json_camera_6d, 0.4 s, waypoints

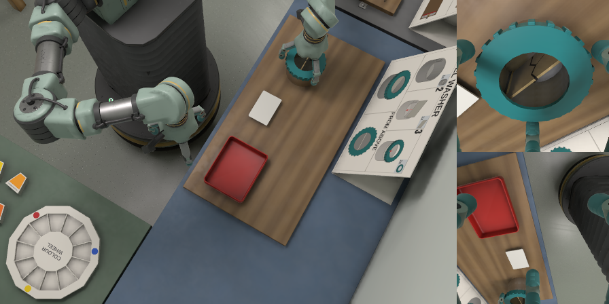R -117 -39 1206, 0 27 96, -29 -92 26, 120, tips 0 -68 146, 59 34 147, -59 34 147. L 229 -272 1440, 1 27 96, 67 -71 20, 126, tips 0 71 147, 61 -35 147, -61 -36 147. Base. Camera 1397, 0 -28 -96
{"right": {"position": [-0.117, -0.039, 1.206], "rotation": [-0.956, 0.282, -0.079, -0.293, -0.919, 0.262], "gripper": 0.120, "thumb": [0.000, -0.068, 0.146], "index": [0.059, 0.034, 0.147], "middle": [-0.059, 0.034, 0.147]}, "left": {"position": [0.229, -0.272, 1.440], "rotation": [-0.738, -0.648, 0.189, 0.675, -0.711, 0.197], "gripper": 0.126, "thumb": [0.000, 0.071, 0.147], "index": [0.061, -0.035, 0.147], "middle": [-0.061, -0.036, 0.147]}, "base": [0.000, 0.000, 0.000]}

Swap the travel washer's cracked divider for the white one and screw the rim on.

{"right": {"position": [-0.117, -0.039, 1.206], "rotation": [-0.956, 0.282, -0.079, -0.293, -0.920, 0.262], "gripper": 0.120, "thumb": [0.000, -0.068, 0.147], "index": [0.059, 0.034, 0.147], "middle": [-0.059, 0.034, 0.147]}, "left": {"position": [0.230, -0.273, 1.441], "rotation": [0.255, -0.930, 0.265, 0.967, 0.242, -0.081], "gripper": 0.126, "thumb": [0.000, 0.071, 0.147], "index": [0.062, -0.035, 0.147], "middle": [-0.061, -0.036, 0.147]}, "base": [0.000, 0.000, 0.000]}
